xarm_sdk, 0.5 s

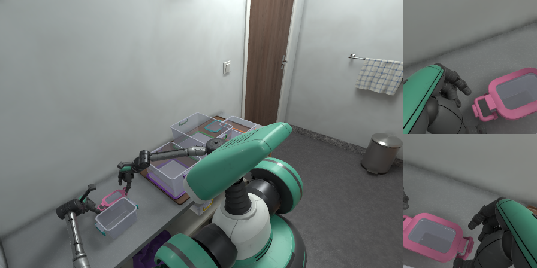R 690 90 82, -1 42 -91, 100 0 -1, 33, tips 15 14 124, 15 80 125, 6 44 74, -10 40 66, -22 39 59. L 694 237 54, 0 -42 -91, -100 -1 0, 33, tips 15 -14 124, 14 -80 125, 6 -43 74, -10 -41 66, -21 -39 60. Base. Camera -167 347 866, 61 -58 -54, -71 -70 -6
right.set_servo_cartesian([690.2, 89.9, 81.7, -179.5, -24.9, 89.7])
right.set_gripper_position(289)
right.move_thumb(15.2, 13.9, 124.3)
right.move_index(14.7, 79.5, 125.3)
right.move_middle(6.1, 43.7, 74.1)
right.move_ring(-9.5, 40.1, 65.6)
right.move_little(-21.6, 39.2, 59.3)
left.set_servo_cartesian([693.5, 237.3, 53.7, 179.9, -25.0, -89.6])
left.set_gripper_position(294)
left.move_thumb(15.0, -13.5, 124.3)
left.move_index(14.4, -80.0, 125.1)
left.move_middle(6.1, -43.5, 73.8)
left.move_ring(-9.7, -40.6, 66.2)
left.move_little(-21.3, -39.1, 59.8)
base.move(0.0, 0.0, 0.0)

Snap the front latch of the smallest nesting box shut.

right.set_servo_cartesian([690.7, 131.0, 71.9, -179.6, -24.9, 89.6])
right.set_gripper_position(291)
right.move_thumb(15.3, 13.8, 124.4)
right.move_index(14.7, 79.7, 125.3)
right.move_middle(6.1, 43.7, 73.6)
right.move_ring(-9.5, 40.0, 65.6)
right.move_little(-21.5, 39.3, 59.3)
left.set_servo_cartesian([693.2, 224.9, 42.9, 179.9, -25.0, -89.5])
left.set_gripper_position(291)
left.move_thumb(15.2, -13.6, 124.3)
left.move_index(14.4, -79.8, 125.1)
left.move_middle(6.1, -43.6, 73.6)
left.move_little(-21.1, -39.1, 59.9)
base.move(0.1, 0.0, 0.0)
